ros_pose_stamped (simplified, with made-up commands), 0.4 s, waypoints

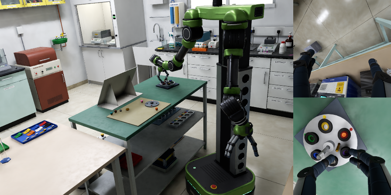R 81 -788 69, -3 1 -100, 98 -18 -3, 34, tips 0 -26 145, 12 25 146, -12 25 146. L 372 634 127, 25 28 -93, -95 23 -19, 126, tips 0 75 145, 12 -74 147, -12 -74 147. Base. Camera 1110 1389 848, -33 -87 -37, -92 39 -9
right_pose: {position: {x: 0.0812, y: -0.7878, z: 0.0688}, orientation: {x: -0.770, y: -0.638, z: 0.010, w: 0.012}}
right_gripper: {position: 0.0342}
right_thumb: {thumb_x: 0.0000, thumb_y: -0.0264, thumb_z: 0.1449}
right_index: {index_x: 0.0115, index_y: 0.0249, index_z: 0.1465}
right_middle: {middle_x: -0.0115, middle_y: 0.0249, middle_z: 0.1465}
left_pose: {position: {x: 0.3720, y: 0.6337, z: 0.1268}, orientation: {x: -0.618, y: 0.763, z: 0.029, w: 0.189}}
left_gripper: {position: 0.1261}
left_thumb: {thumb_x: 0.0000, thumb_y: 0.0752, thumb_z: 0.1454}
left_index: {index_x: 0.0115, index_y: -0.0741, index_z: 0.1465}
left_middle: {middle_x: -0.0115, middle_y: -0.0741, middle_z: 0.1465}
base: {forward: 0.0000, left: 0.0000, turn_left: 0.000}

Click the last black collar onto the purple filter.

right_pose: {position: {x: 0.0673, y: -0.7852, z: 0.0580}, orientation: {x: -0.769, y: -0.638, z: 0.014, w: 0.017}}
right_gripper: {position: 0.0340}
right_thumb: {thumb_x: 0.0000, thumb_y: -0.0265, thumb_z: 0.1449}
right_index: {index_x: 0.0115, index_y: 0.0244, index_z: 0.1464}
right_middle: {middle_x: -0.0115, middle_y: 0.0247, middle_z: 0.1464}
left_pose: {position: {x: 0.3721, y: 0.6335, z: 0.1269}, orientation: {x: -0.618, y: 0.763, z: 0.028, w: 0.188}}
base: {forward: 0.0000, left: -0.0001, turn_left: 0.000}
